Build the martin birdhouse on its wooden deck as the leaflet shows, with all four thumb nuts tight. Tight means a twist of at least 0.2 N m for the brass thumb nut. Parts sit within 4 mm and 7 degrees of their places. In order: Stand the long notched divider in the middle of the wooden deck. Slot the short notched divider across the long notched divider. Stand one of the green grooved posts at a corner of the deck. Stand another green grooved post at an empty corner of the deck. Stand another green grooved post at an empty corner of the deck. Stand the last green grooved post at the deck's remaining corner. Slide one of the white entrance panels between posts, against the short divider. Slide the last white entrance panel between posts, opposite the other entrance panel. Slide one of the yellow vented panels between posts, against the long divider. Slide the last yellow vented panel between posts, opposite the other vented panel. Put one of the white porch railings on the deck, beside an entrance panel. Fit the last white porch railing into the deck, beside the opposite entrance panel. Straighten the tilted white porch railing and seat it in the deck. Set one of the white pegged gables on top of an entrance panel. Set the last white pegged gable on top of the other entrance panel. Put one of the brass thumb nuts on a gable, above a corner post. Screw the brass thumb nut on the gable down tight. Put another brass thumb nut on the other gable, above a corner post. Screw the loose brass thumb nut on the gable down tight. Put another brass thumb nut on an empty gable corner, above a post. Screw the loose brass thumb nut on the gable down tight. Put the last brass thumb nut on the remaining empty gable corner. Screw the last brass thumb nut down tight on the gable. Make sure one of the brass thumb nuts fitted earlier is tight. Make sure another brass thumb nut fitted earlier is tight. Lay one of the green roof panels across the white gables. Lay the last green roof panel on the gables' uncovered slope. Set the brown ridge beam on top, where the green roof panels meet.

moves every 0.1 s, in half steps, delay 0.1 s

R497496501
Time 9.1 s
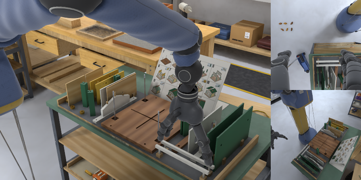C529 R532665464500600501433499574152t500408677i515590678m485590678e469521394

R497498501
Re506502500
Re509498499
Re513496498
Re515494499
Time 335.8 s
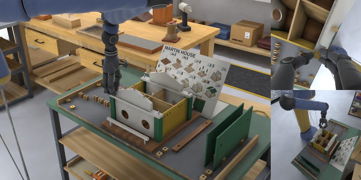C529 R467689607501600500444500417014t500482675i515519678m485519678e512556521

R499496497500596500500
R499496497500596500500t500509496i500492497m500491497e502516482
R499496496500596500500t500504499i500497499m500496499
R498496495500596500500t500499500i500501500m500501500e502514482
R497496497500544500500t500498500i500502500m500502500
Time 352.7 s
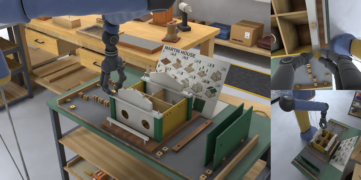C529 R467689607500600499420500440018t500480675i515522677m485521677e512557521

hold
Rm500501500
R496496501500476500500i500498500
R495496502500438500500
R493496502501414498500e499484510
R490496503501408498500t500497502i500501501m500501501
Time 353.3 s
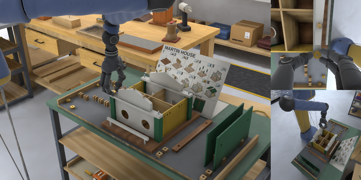C529 R467689607500600499442500418019t500480675i515522677m485522677e512555522

R490496503500432500500t500496502m500497501
R495498502500470500500
R497498501m500495500
Rm500494500
Rm500494500
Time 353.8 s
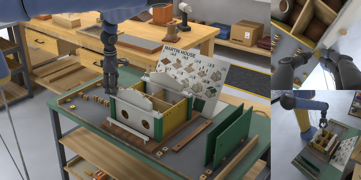C529 R466689607501600500479500402022t500477677i515523678m485519678e511553524

Rt500507498i500494498m500495498
Rt500519493i500485495m500487494
Rt500529486i500477491m500478489
Rt500527486i500476490m500478489
Rt500522490i500478492m500481492
R498496499500510500500t500519492i500480493m500484494
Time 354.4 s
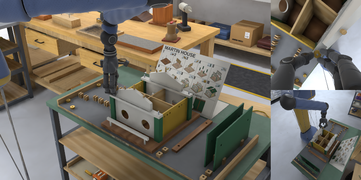C529 R466689607501600500478500402011t500484674i515521678m485514677e511553524

R500498500500526500500t500521490i500477491m500482492
R500498500500534500500t500525488i500475490m500479491
R500498500500538500500t500526486i500475489m500478490
R500498500500538500500
R500498500498538499500
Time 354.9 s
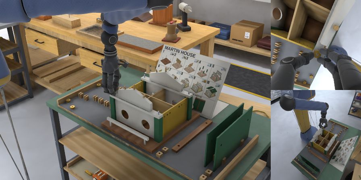C529 R466689607500600500454500411011t500484675i515519678m485515677e512556522

R501498498498540499500
R501498498500540500500e499498496
R501500498500540500500
R501500498500540500500
R498500499500530500500t500525488m500474488
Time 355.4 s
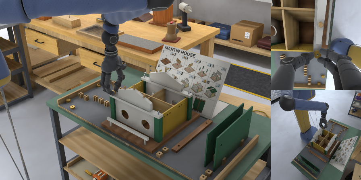C529 R467689607500600500426500433010t500485674i515519677m485517678e512556521

hold
Rt500523489i500478490m500471487
hold
Rt500522490i500479491m500473488
Rt500511496i500490496m500486495
Rt500499500i500501500m500500501
Rt500499500i500501500m500501500
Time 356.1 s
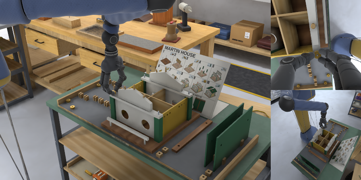C529 R467689607501600500420501440011t500485674i515518678m485518679e512557520

Rt500498500i500502500m500502500
Rt500498500i500502500m500502499
Ri500501499
hold
R496498499i500499499
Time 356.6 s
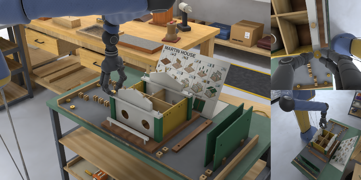C529 R467689607500600500420500440018t500482674i515523678m485521678e512557521

R496496499500476500500
R496496501498438499500m500501500
R493496502498414499500e498482516
R489496502500408500500t500497501i500501501m500499500
R489498502502432501500t500494503i500497501m500495500
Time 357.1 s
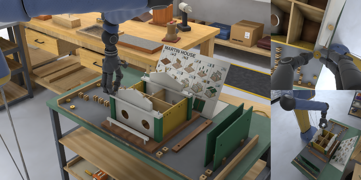C529 R466689607501600499466499406019t500481674i515523677m485522678e511553524

R494502500500470500500i500501501
Rm500494500
Rm500494500
Rt500507498i500493498m500494498
Rt500519492i500484494m500486493
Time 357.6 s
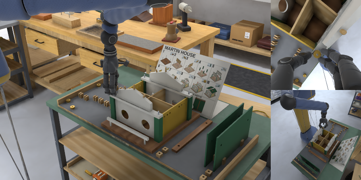C529 R466689607501600499478499402021t500476677i515523678m485517679e511553524

Rt500530486i500475490m500478489
Rt500527486i500475490m500477489
R499496502501510498500i500474490
R500496500501526498500t500525487i500473489m500482492
R502496501500534500500
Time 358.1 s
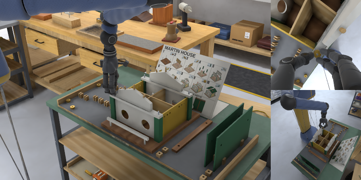C529 R465689607501600499470499405010t500483674i515521678m485511676e511554524

R502498501500538500500
R502498501501538498500
R502498501501538498500
R502498501500540500500e502502494
R503498499500540500500t500524488m500479491
